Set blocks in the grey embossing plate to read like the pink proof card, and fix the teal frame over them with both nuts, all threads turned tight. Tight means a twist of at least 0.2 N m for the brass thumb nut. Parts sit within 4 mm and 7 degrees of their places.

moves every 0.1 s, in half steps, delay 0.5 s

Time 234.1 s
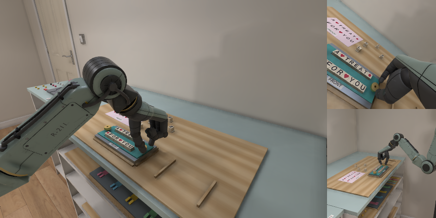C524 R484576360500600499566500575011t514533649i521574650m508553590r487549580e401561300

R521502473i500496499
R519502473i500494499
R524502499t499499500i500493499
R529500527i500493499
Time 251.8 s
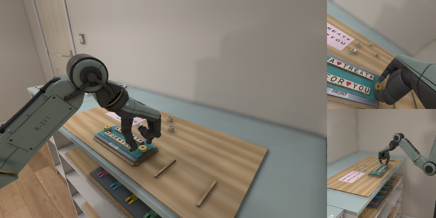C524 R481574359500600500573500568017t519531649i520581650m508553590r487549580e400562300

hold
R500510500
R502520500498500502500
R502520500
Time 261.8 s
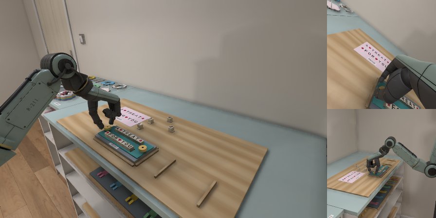C524 R442576394500600500566500576008t520537648i521576650m507553590r487548579e389563302

R523500515i500493499
R505500524i500496499
R485500523i500499500
R479502527i500501500
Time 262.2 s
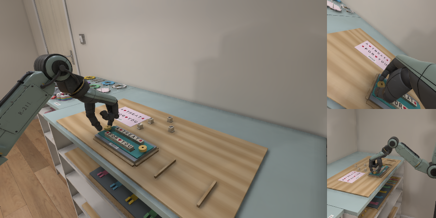C524 R444576390500600500565500576012t520536649i521582651m507553590r487548579e389563301

R481502525t504507499
R476500501t504509499
R471500473t503508499
R489500470t500502500
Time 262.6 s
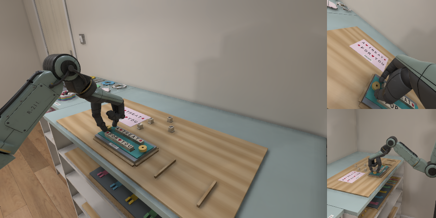C524 R447576392500600500565500576014t516531649i521575650m507553590r487548579e391562304

R517498481t499498500
R529500481
R529502479i499497499
R528502495i499494499
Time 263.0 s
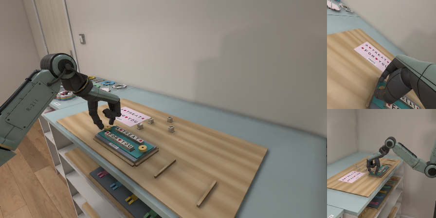C524 R442576394500600500566500576008t520537648i521576650m507553590r487548579e389563302

R523502515i500493499
R503500524
R485500523t500501500i500499500
R481502527i500501500
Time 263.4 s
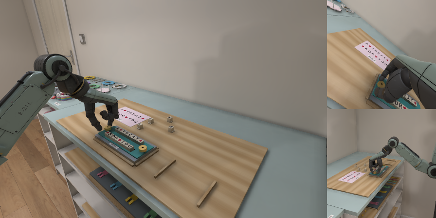C524 R444576390500600500565500576012t520536648i521582651m507553590r487548579e389563301

R481500525t504507500
R474500501t505509499
R471500473t503508499
R491500470t501502500
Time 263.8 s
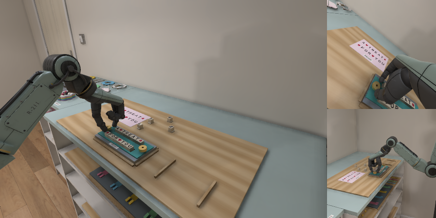C524 R447576392500600500565500576014t516531649i521575650m507553590r487548579e391562304

R517500481t499499500
R527502483t499498500
R529502479t499498500i499497499
R528502493i499494499
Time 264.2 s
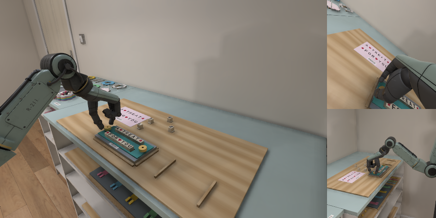C524 R442576394500600500566500576008t520537649i521576650m507553590r487548579e389563302

R523500515
R503500524i500496499
R485500523i500499500
R481502527t503504499i500501500
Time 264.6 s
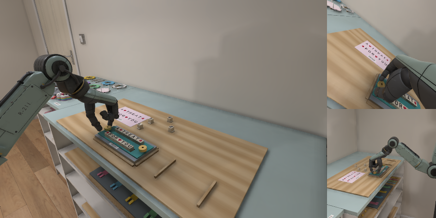C524 R444576390500600500565500576011t520536649i521582651m507553590r487548579e389563301

R483502525t504507499
R476500501t504509499
R471500473t503509499
R489500470t500502500
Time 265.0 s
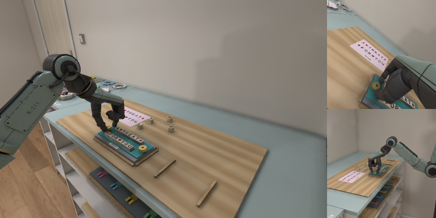C524 R447576392500600500565500576014t516531649i521575650m507553590r487548579e391562304

R515498481t499499500
R527500483t498497501
R529502479t499498500i499496499
R528502495i499494499
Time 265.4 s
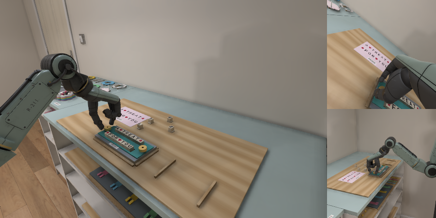C524 R442577394500600500566500576009t520537648i521576650m507553590r487548579e389563302

R525500515i500493499
R505500524
R485500523i500499500
R479502527i500501500
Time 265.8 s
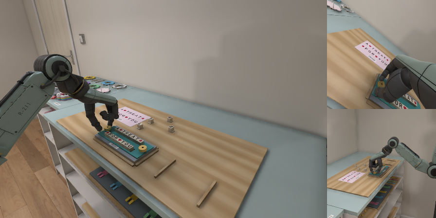C524 R443576390500600500565500576011t520537649i521582651m507553590r487548579e389563301

R483502529t505507499
R493500522t505509499
Rt503509499
Rt501506499
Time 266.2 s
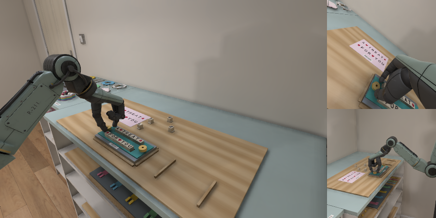C524 R447576392500600500565500576014t516531649i521575650m507553590r487548579e391562304

R500500498
R496500496t499503499
R483500479t498501500
R471500465
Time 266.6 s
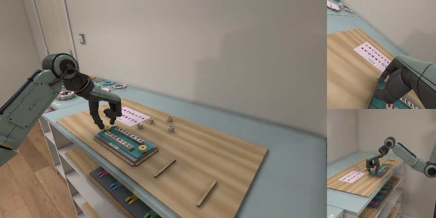C524 R444577397500600500566500576010t521535649i521576650m507553590r487548579e391562306

R489500470t499497501
R517500481t499497500
R529502483t499497500
R531504479
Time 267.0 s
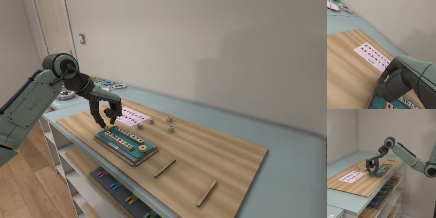C524 R444577396500600500566500576006t522540648i521576650m507553590r487548579e390563304

R528504493i499495499
R524500513i500494499
R503498524
R485500525i500499500
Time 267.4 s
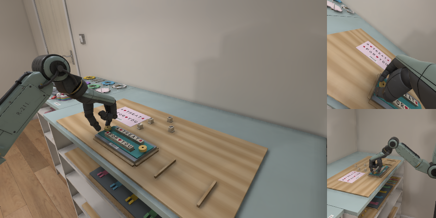C524 R443576391500600501565499576010t520537648i521580651m507553590r487548579e389563301

R481502527t503504500i500501500
R481502525t505507500
R474502501t505509499
R471500473t503508499
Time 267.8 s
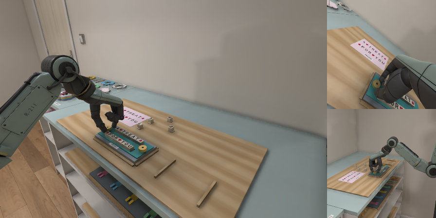C524 R448576391500600500565500576012t518533649i521576650m507553590r487548579e391563304

R491500470t500502499
R517498481t499499500
R527500483
R529502479t499498500i499496499
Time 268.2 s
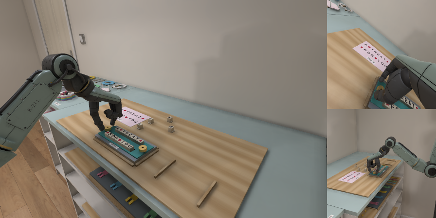C524 R444577395500600500565500576012t520533649i521576650m507553590r487548579e390563304

R528502495i499494499
R523502515i500493499
R503500524
R485500523t500501500i499500500
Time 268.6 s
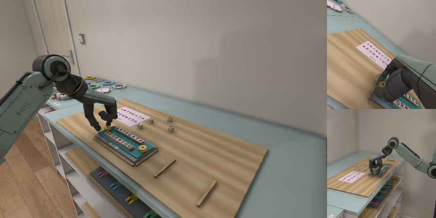C524 R443576391500600500565499576010t520537648i521581651m507553590r487548579e389563301

R481502527i500501500
R481500525t504507500i500502500
R474500501t505509499i500501500
R471502473t503509499
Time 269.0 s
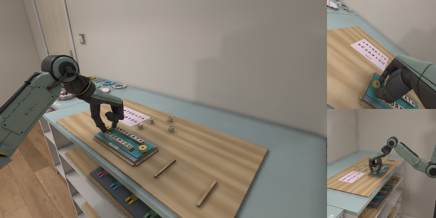C524 R448577391500600500565500576012t518533649i521576650m507553590r487548579e391563304

R491502470t501502499
R517498481t499499500
R527500481t499497500
R529502479i499496499
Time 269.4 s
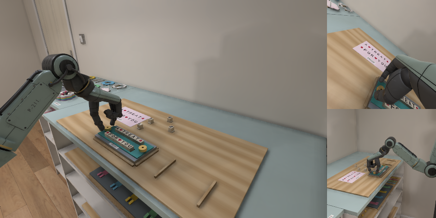C524 R444577395500600500565500576012t519533649i521576650m507553590r487548579e390563304

R528502495i499493498
R523500515
R503498524i500496499
R485500523i500500501
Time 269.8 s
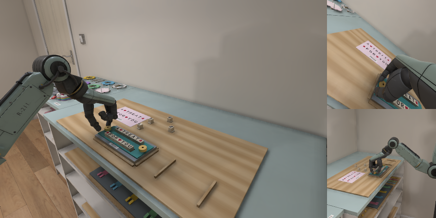C524 R443577391500600500565499576010t520537648i521581651m507553590r487548579e389563301

R481502527t502505500
R481500525t504507499
R474500501t504509499
R471500473t503508499
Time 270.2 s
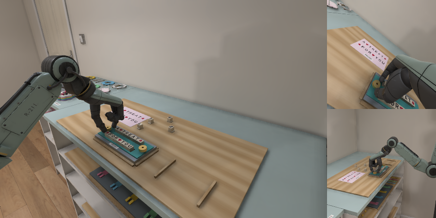C524 R448577391500600500565500576012t519533649i521576649m507553590r487548579e391563304

R491500472t500502500
R517500481t499499500
R527502481t499498500
R529502479t499498500
